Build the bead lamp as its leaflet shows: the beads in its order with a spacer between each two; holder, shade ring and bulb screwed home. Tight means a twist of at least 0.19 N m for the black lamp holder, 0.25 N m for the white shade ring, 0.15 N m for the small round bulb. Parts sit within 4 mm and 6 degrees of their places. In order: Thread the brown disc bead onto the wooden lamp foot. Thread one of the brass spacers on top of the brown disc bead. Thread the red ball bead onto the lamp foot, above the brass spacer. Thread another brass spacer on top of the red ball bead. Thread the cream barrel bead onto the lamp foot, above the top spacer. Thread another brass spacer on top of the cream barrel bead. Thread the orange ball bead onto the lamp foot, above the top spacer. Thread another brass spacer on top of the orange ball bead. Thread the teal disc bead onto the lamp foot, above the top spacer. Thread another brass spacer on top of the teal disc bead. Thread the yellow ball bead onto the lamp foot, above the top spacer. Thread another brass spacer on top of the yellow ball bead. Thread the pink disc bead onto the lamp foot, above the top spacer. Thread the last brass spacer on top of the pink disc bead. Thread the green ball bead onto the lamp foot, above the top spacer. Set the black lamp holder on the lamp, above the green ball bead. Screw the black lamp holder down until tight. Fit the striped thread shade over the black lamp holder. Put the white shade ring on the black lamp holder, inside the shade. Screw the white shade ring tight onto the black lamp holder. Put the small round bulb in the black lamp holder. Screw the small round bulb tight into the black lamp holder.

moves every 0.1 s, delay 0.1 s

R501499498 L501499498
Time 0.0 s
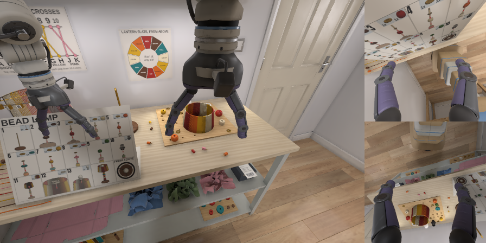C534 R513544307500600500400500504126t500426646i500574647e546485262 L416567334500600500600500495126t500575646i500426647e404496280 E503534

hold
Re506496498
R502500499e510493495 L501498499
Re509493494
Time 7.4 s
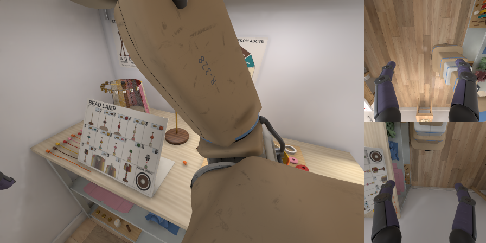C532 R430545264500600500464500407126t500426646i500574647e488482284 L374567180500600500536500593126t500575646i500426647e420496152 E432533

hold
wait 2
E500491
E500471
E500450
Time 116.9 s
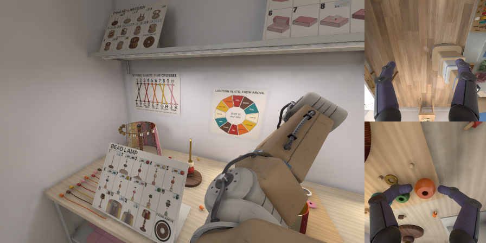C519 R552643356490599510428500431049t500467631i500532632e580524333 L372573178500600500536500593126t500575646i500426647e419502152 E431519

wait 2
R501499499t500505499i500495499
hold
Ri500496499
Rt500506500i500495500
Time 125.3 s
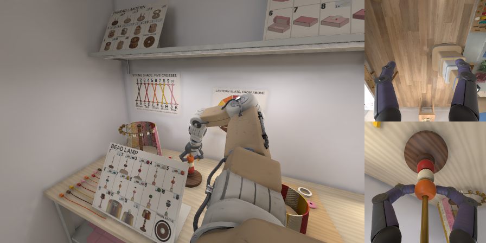C519 R511616423487593534407500464035t500475629i500526630e550528357 L372573178500600500536500593126t500575646i500426647e419502151 E431519

Rt500506498i500490497
Rt500502499i500496499
Rt500499500i500501500
Rt500497500i500503500
Rt500495501i500505500
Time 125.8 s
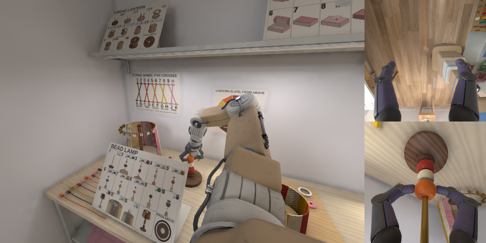C519 R511616423487593534407500464036t500474629i500527630e550528357 L372573178500600500536500593126t500575646i500426647e419502151 E431519

Rt500493502i500506502
Rt500495502
Ri500502502
R501497498
R503493492
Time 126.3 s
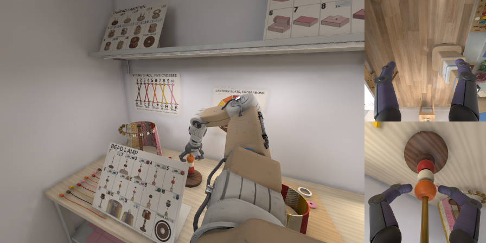C519 R511616423487593534407500464050t500466631i500533632e550528357 L372573178500600500536500593126t500575646i500426647e419502151 E431519

R506488485
R509482479
R510480475
R509483477
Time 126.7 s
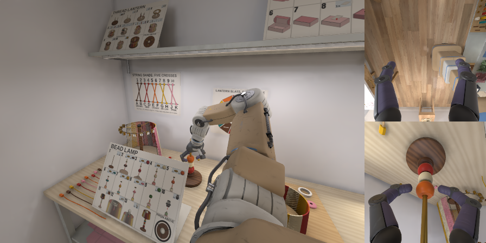C519 R513612417487593535407500464050t500466632i500533632e554523354 L372573178500600500536500593126t500575646i500426647e420502151 E431519

R507488483
R504493491
hold
hold
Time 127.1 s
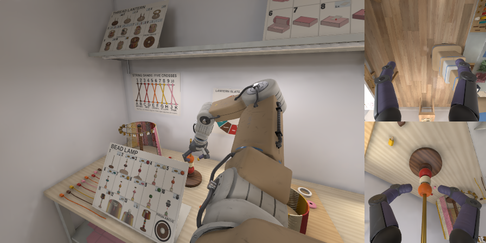C519 R516607411487593535407500464050t500466631i500533632e558517349 L372573178500600500536500593126t500575646i500426647e419502151 E431519

hold
R501498498
hold
B497500500
B486501500
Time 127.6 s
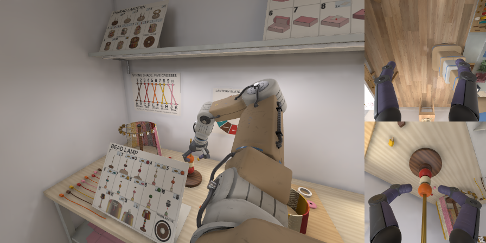C519 R516607411487593534407500464050t500466631i500533632e558517349 L372573178500600500536500593126t500575646i500426647e419502151 E431519

B471502500
B458503500
B448503500
B442503500
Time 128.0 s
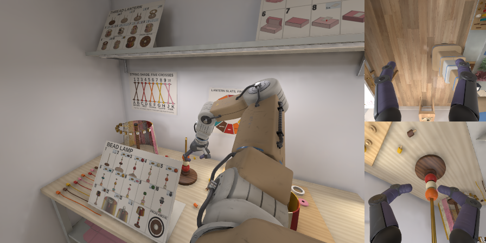C519 R517607410487593534407500464050t500466631i500533632e563516346 L373573178500600500536500593126t500575646i500426647e424502148 E431519

B442503500
B447503500
B454503500
B468502500
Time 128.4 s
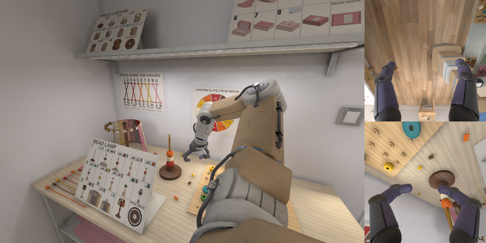C519 R516607411487593534407500464050t500466631i500533632e560517348 L372573178500600500536500593126t500575646i500426647e421502150 E431519

B482501500
hold
hold
hold
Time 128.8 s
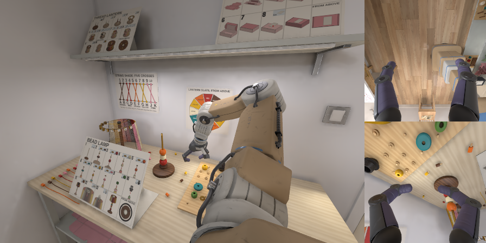C519 R515607411486593534407500464050t500466631i500533632e557517350 L372573179500600500536500593126t500575646i500426647e418503152 E431519

hold
hold
hold
hold
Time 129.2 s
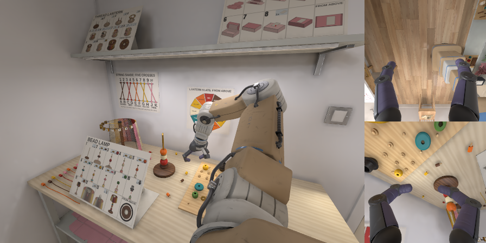C519 R516607411487593534407500464050t500466631i500533632e558517349 L372573178500600500536500593126t500575646i500426647e419502151 E431519

R501499498t500501499i500499498
R507499492500501500500t500505498i500495498
R514499485500503500500t500505499
R524501476501511500500i500495500
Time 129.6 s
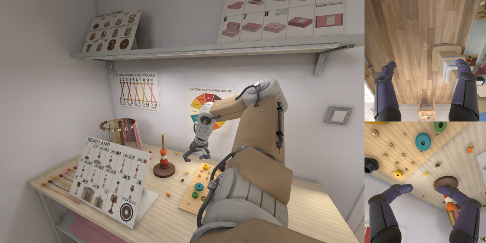C519 R517607409487593534407500464047t500468631i500531631e559516348 L372573178500600500536500593126t500575646i500426647e420502151 E431519

R532503469501519500500t500505500i500495500
R535504466501524500500t500505499i500497499
R537505466500525500500t500503500i500498500
R539505467500525500500t500502499i500495498
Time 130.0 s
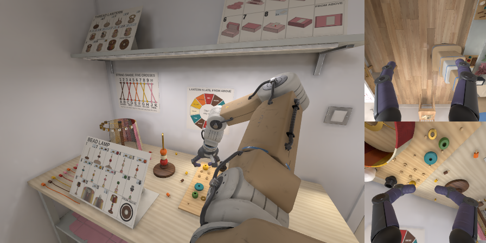C519 R529609398495592538401500488035t500474630i500526630e566513341 L372573178500600500536500593126t500575646i500426647e419502151 E431519

R539504468500525500500t500498500i500500501
R539503470501525500500t500501499i500495499
R540502470501525499500t500500501i500501501
R540502470500525499500
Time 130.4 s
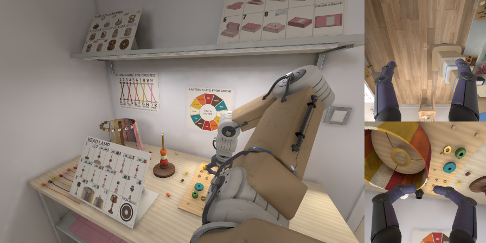C519 R546611385509592538403499525032t500475629i500523630e571509333 L372573178500600500536500593126t500575646i500426647e419502151 E431519

R541501470500524500500
R541501470500524500500
R540500471500524499500
R532500476500519499500
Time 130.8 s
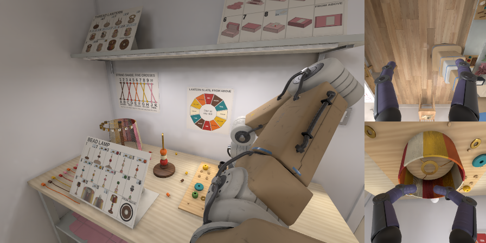C519 R564613372523592532419499559032t500475630i500524630e575506325 L372573178500600500536500593126t500575646i500426647e419502151 E431519

R525500480500515499500e497492494
R521501483500513499500e472477508
R522500482500513500500e460472515
R528501474500517500500e473483510
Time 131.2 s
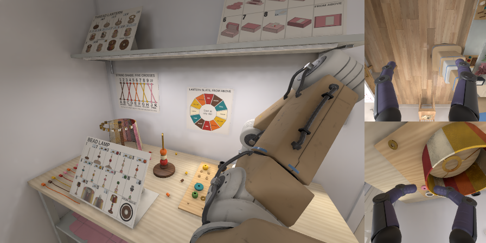C519 R576613364531591526436500577032t500475630i500524630e571501324 L372573178500600500536500593126t500575646i500426647e419502152 E431519

R531505467500522500500e491496505
R525514463500523500500e493506515
R516523463500523499500e488515531
R503532470500523499500e490529541
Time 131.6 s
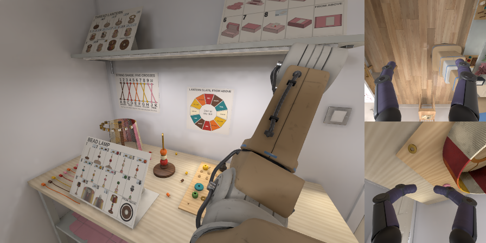C519 R588617351538591516462500592032t500475630i500524630e563498329 L372573178500600500536500593126t500575646i500426647e419503152 E431519

R494538479500522499500
R493536488500515499500
R495529494500508499500
R497520496
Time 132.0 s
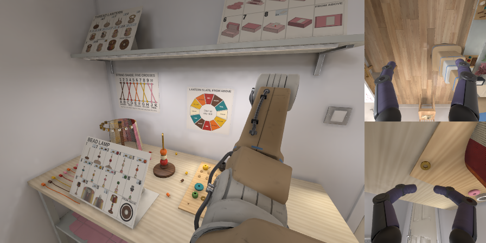C519 R588632341542591504491500600032t500475630i500524630e561512344 L372573178500600500536500593126t500575646i500426647e419503151 E431519

R499511498500501500500
R500504499
hold
hold
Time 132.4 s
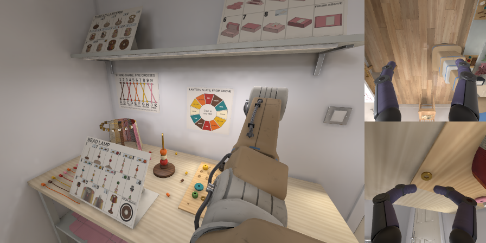C519 R587638340542591502494500600032t500475630i500524630e560519349 L372573178500600500536500593126t500575646i500426647e419502151 E431519

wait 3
R501499500
hold
hold
R500500498
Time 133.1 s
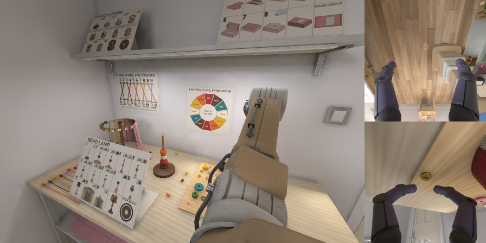C519 R587639341542591502494500600032t500475630i500524630e560519349 L372573178500600500536500593126t500575646i500426647e419502151 E431519

R499504499
R499508500
R500510500
R500511499
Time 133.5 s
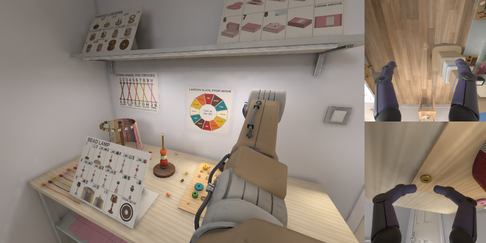C519 R586640341542591502494500600032t500475630i500524630e560522350 L372573178500600500536500593126t500575646i500426647e419503151 E431519

R500508498
R501505498
R501502499
hold
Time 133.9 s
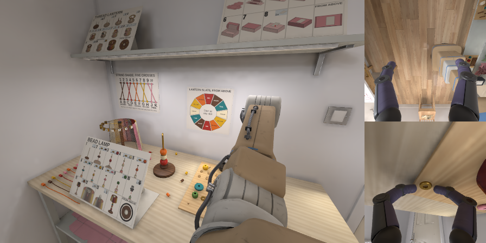C519 R586645340542591502494500600032t500475630i500524630e560526352 L372573178500600500536500593126t500575646i500426647e419502151 E431519

Rt500499500
Ri500501501
Rt500505500i500496501
R500500499
R500501499i500495500
Rt500503500i500495500
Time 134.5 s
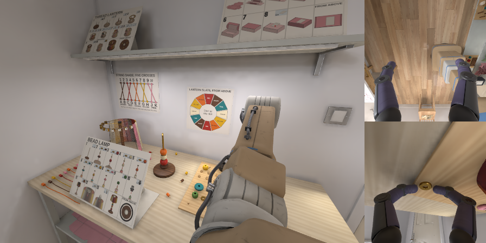C519 R586645341542590502494500600029t500478630i500523630e560526352 L372573178500600500536500593126t500575646i500426647e419502151 E431519

hold
Ri500496501
Rt500498500i500499500
Rt500501499i500496498
hold
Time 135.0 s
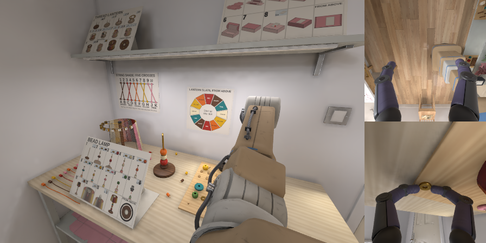C519 R586645341543590503494500600020t500481629i500518630e560526352 L372573178500600500536500593126t500575646i500426647e419502151 E431519

R500499499t500503500i500495499
R500495499t500502500
R500487500
R501472502t500504498i500494498
R501459505500499500500i500496498
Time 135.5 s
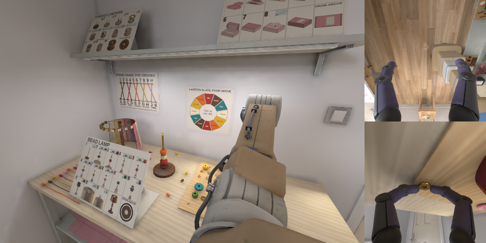C519 R586643341542591502494500600020t500481630i500517630e560524351 L372573178500600500536500593126t500575646i500426647e419502151 E431519

R500454514501497500500i500495498
R498453522500496500500i500494497
R494454529500495500500t500505498i500493497
R490458533500495500500i500492496
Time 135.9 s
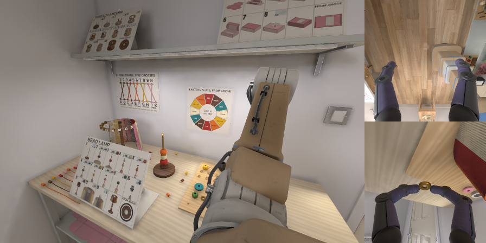C519 R585624347542591504490500599019t500481630i500517630e558505341 L372573178500600500536500593126t500575646i500426647e419502152 E431519

R486460535500494500500t500506497i500491495
R482462537500492500500t500507497i500490495e487480483
R479466535500491501500e511493483
R477466535500490501500i500489495e521501486
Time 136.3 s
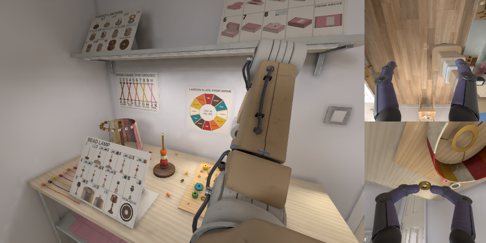C519 R579607362542590508480500598019t500481630i500517630e551493333 L372573178500600500536500593126t500575646i500426647e419502151 E431519

R474466535500489500500t500507496e512502494
R472469534500488500500e501502502
R469471533500486500500e501505506
R468472533501484500500e503509510
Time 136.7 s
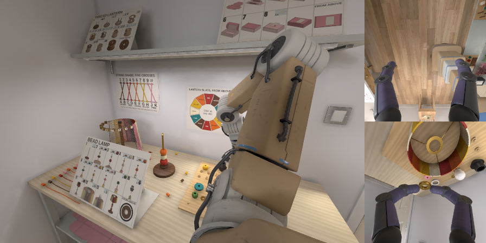C519 R567593378539591515464500593019t500481630i500517631e556493329 L372573178500600500536500593126t500575646i500426647e419502151 E431519

R466472533501482500500e502511514
R466474531500481500500e495508515
R464476531500479500500
R462478531501477500500
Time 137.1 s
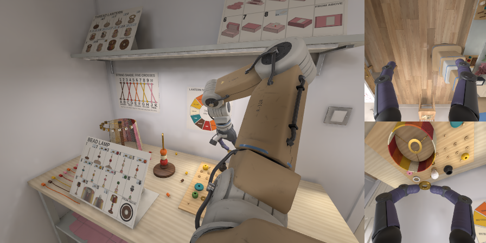C519 R553581392534591524442500581019t500481630i500517631e556497333 L372573178500600500536500593126t500575646i500426647e419502151 E431519

R460480531501476500500
R460482531501475500500e482503514
R460485531501474500500e483506515
R460489530501474500500
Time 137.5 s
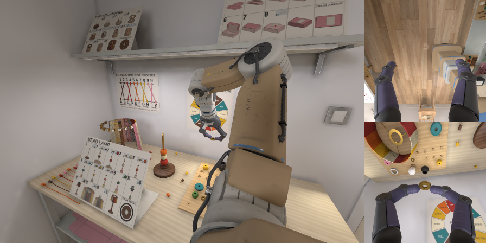C519 R535573406524591535417500556019t500481630i500517631e548496338 L372573178500600500536500593126t500575646i500426647e420502151 E431519

R460496529501474500500
R463503526501477501500
R472512520501484501500
R482516513501493501500
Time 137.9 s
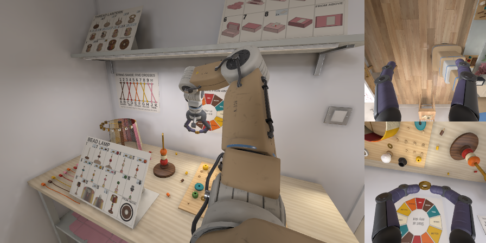C519 R519571418511591540403501526019t500481630i500517631e539499344 L372573178500600500536500593126t500575646i500426647e420502151 E431519

R492514506
R497510501i500491496
Rt500504497i500494497
Rt500504498i500495498
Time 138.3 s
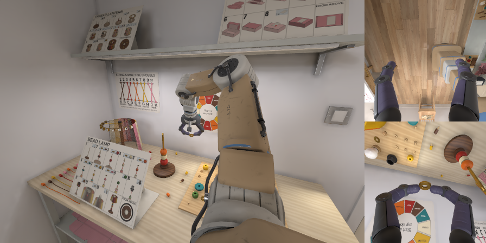C519 R512578423507591542401500516019t500481630i500517631e537503347 L373573178500600500536500593126t500575646i500426647e420502151 E431519

Rt500503498
hold
hold
B504500500
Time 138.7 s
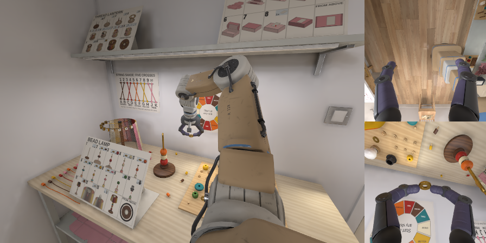C519 R512578423506591542401500516019t500481630i500517631e537503348 L372573178500600500536500593126t500575646i500426647e420502151 E431519

B512499500
R499499499 B520499500
B528498500
B535498500
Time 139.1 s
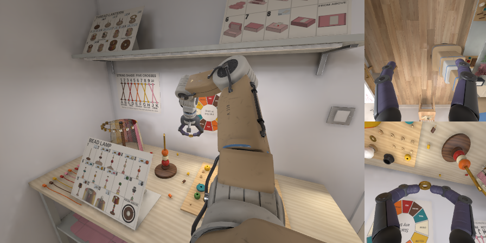C519 R511579423506591542401499516019t500481630i500517631e535503348 L372573178500600500536500593126t500575646i500426647e418503152 E431519

B540498500
B541497500
B543497500
B542498500
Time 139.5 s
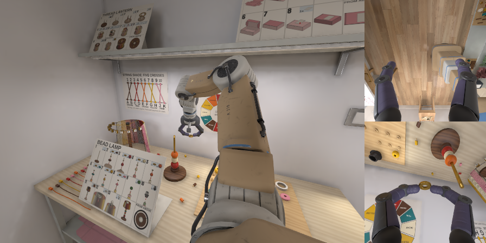C519 R512579423507591542401500516019t500481630i500517631e537503348 L372573178500600500536500593126t500575646i500426647e420502151 E431519

B539498501
B535498501
B529498500
B521499500
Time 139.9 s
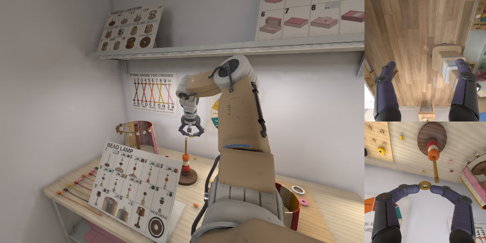C519 R512579423506591542401500516019t500481630i500517631e536503348 L373573178500600500536500593126t500575646i500426647e418502151 E431519

B513499500
hold
hold
hold
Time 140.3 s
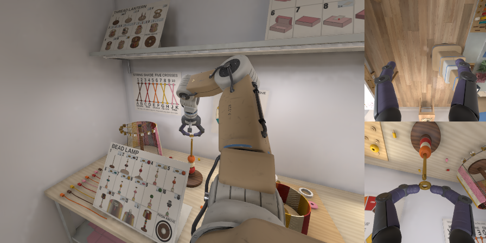C519 R513579423507591542401500516019t500481630i500517631e538503347 L373573178500600500536500593126t500575646i500426647e421502150 E431519

hold
hold
hold
hold
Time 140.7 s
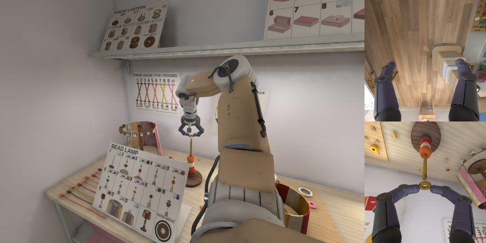C519 R512579423507591542401500516019t500481630i500517631e537503348 L372573178500600500536500593126t500575646i500426647e420502151 E431519

hold
R501500498
R501502497
R502503497
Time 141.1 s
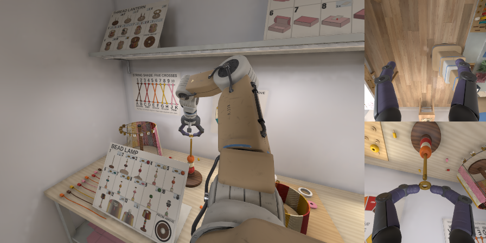C519 R512579423506591542401500516019t500481630i500517631e537503348 L372573178500600500536500593126t500575646i500426647e420502151 E431519

R502503498
R501503498
R501503498
R501503498
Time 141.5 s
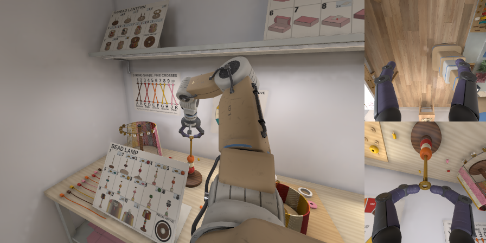C519 R512581423506591542401500516019t500481630i500517631e538504348 L372573178500600500536500593126t500575646i500426647e420502151 E431519

R501503498
R501503499t500503499i500494497
R501503499
R500502498
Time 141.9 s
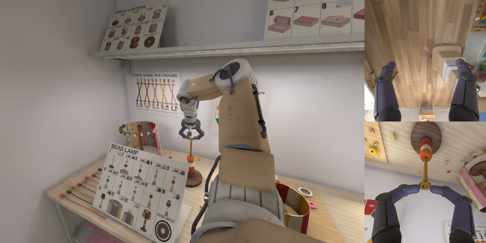C519 R512583423506591542401500516019t500481630i500517631e538505349 L372573178500600500536500593126t500575646i500426647e420502151 E431519

hold
hold
hold
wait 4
R500508498
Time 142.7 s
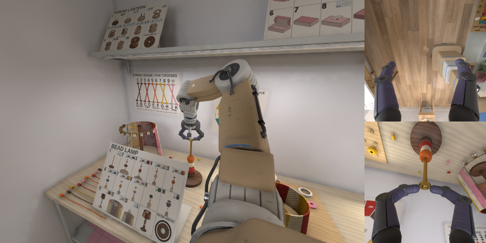C519 R512584423506591542401500516019t500481631i500517631e538505349 L372573178500600500536500593126t500575646i500426647e420502151 E431519

R500519498
R501529499
R501536499t500504498i500494497
R501539499i500495497
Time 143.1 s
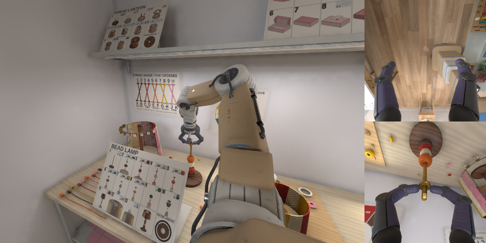C519 R512592423507591542401500516019t500481631i500517631e539509352 L372573178500600500536500593126t500575646i500426647e420502151 E431519

R501536498i500494497
R501525498i500495497
R501513498
R501504498
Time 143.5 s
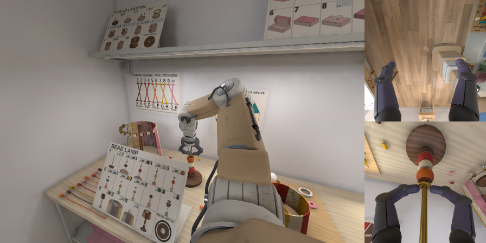C519 R512607422507591542401500516019t500481631i500517630e539517356 L372573178500600500536500593126t500575646i500426647e420502151 E431519

hold
Ri500495498
hold
Rt500503499i500496499
